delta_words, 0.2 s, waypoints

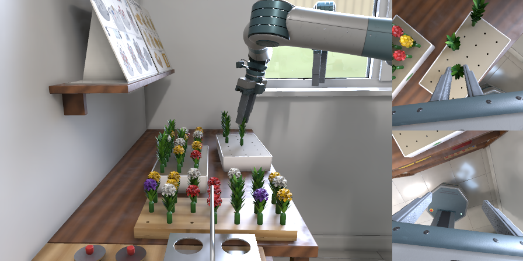R 477 99 1237, 0 100 0, 50 0 86, 128. L 176 239 1190, -20 96 19, 70 0 71, 29. Base. Camera 401, 0 23 97, 100 1 0

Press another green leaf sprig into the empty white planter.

R right 0 tipaway 0 L down 12 tipaway 0 close 7 B500500500
